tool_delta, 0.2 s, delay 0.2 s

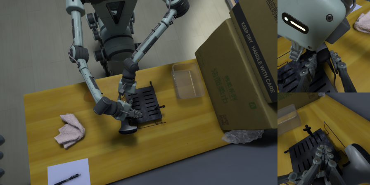R 74 773 85, 68 74 -6, -41 30 -86, 0. L -2 782 122, -10 72 -69, -99 2 16, 39. Camera 886, 9 96 26, 100 -10 0

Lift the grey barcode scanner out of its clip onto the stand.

R498502499500499500501 L510539506500501500491
